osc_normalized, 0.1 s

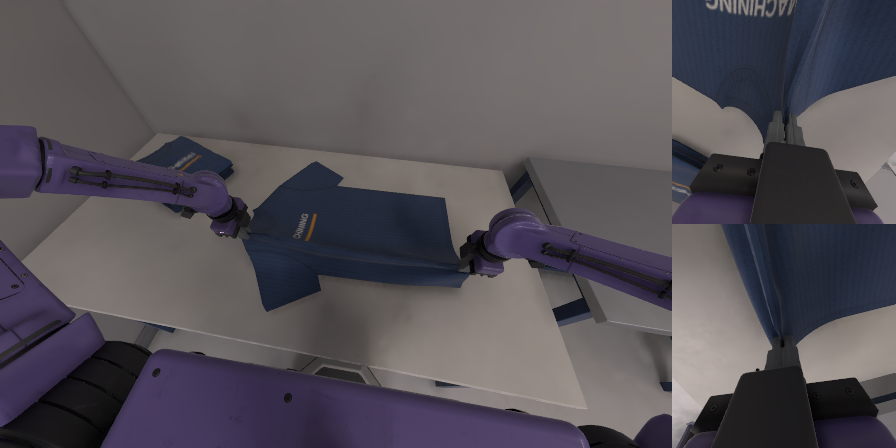R 438 -287 898, 15 -1 -99, 99 -1 15, 4. L 450 330 898, 15 -1 -99, -99 0 -15, 7. Base. Head 9 54. Camera 123 11 1463, 58 9 -81, 15 -99 0

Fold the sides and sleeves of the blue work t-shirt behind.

[-0.012, 0.001, 0.081, -0.001, -0.036, -0.001, 0.96, -0.018, 0.000, 0.081, -0.001, -0.037, 0.000, 0.84, 0.000, 0.000, 0.000, 0.000, 0.000]
